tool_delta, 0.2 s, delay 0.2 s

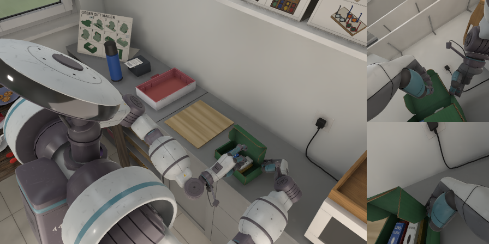R 356 1110 875, -57 49 65, 81 19 56, 0, tips 30 55 100, 26 60 154, 9 54 93. L 242 1031 825, 72 41 55, -33 91 -24, 21, tips 25 -47 154, 31 -66 153, 6 -110 155. Base. Camera 1958, -1 69 72, 100 1 0

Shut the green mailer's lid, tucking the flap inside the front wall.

R499500500500500500500t499500500i499499500m500500500 L498487491484500501501t500500500i500500501m500500500 B500500500
